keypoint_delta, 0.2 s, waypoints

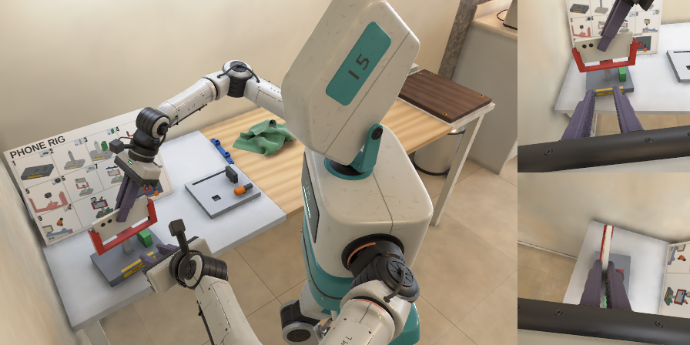R -352 749 722, -39 84 -37, -69 0 73, 9. L -239 738 589, -57 55 61, 72 -1 69, 33. Base. Camera 954, 0 64 77, 100 0 0

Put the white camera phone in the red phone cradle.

R501518501494500506506500494 L500500500 B500500500
